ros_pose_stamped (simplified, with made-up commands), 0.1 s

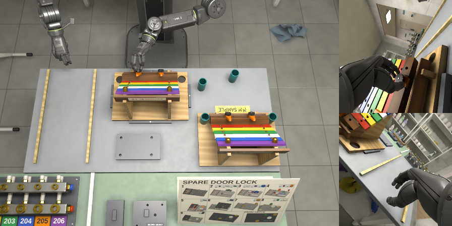R 449 -374 90, 10 0 -100, 98 20 10, 30, tips 13 18 104, 20 61 105, 5 61 106, -8 34 56, -18 33 50. L 506 -51 96, 77 0 -64, -51 61 -61, 21, tips 16 -22 104, 20 -56 105, 4 -54 105, -8 -35 47, -18 -35 43. Base. Camera 1126 77 1246, -34 1 -94, 1 100 0
right_pose: {position: {x: 0.4493, y: -0.3739, z: 0.0903}, orientation: {x: 0.633, y: 0.772, z: 0.032, w: 0.037}}
right_gripper: {position: 0.0304}
right_thumb: {thumb_x: 0.0127, thumb_y: 0.0178, thumb_z: 0.1045}
right_index: {index_x: 0.0197, index_y: 0.0607, index_z: 0.1052}
right_middle: {middle_x: 0.0049, middle_y: 0.0608, middle_z: 0.1055}
right_ring: {ring_x: -0.0084, ring_y: 0.0336, ring_z: 0.0557}
right_little: {little_x: -0.0176, little_y: 0.0328, little_z: 0.0497}
left_pose: {position: {x: 0.5057, y: -0.0513, z: 0.0963}, orientation: {x: -0.403, y: 0.812, z: -0.186, w: 0.379}}
left_gripper: {position: 0.0209}
left_thumb: {thumb_x: 0.0160, thumb_y: -0.0217, thumb_z: 0.1045}
left_index: {index_x: 0.0202, index_y: -0.0561, index_z: 0.1053}
left_middle: {middle_x: 0.0044, middle_y: -0.0542, middle_z: 0.1047}
left_ring: {ring_x: -0.0081, ring_y: -0.0348, ring_z: 0.0472}
left_little: {little_x: -0.0184, little_y: -0.0352, little_z: 0.0430}
base: {forward: 0.0000, left: 0.0000, turn_left: 0.000}

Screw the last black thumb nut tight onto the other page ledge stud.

right_pose: {position: {x: 0.4491, y: -0.3739, z: 0.0904}, orientation: {x: 0.633, y: 0.772, z: 0.032, w: 0.036}}
right_gripper: {position: 0.0303}
right_thumb: {thumb_x: 0.0129, thumb_y: 0.0179, thumb_z: 0.1041}
right_index: {index_x: 0.0196, index_y: 0.0599, index_z: 0.1052}
right_ring: {ring_x: -0.0085, ring_y: 0.0333, ring_z: 0.0554}
right_little: {little_x: -0.0181, little_y: 0.0328, little_z: 0.0492}
left_pose: {position: {x: 0.5049, y: -0.0517, z: 0.0974}, orientation: {x: -0.546, y: 0.723, z: -0.255, w: 0.339}}
left_gripper: {position: 0.0324}
left_thumb: {thumb_x: 0.0145, thumb_y: -0.0151, thumb_z: 0.1040}
left_index: {index_x: 0.0202, index_y: -0.0632, index_z: 0.1053}
left_middle: {middle_x: 0.0044, middle_y: -0.0617, middle_z: 0.1047}
left_ring: {ring_x: -0.0081, ring_y: -0.0343, ring_z: 0.0492}
left_little: {little_x: -0.0184, little_y: -0.0353, little_z: 0.0445}
base: {forward: 0.0001, left: 0.0000, turn_left: 0.000}
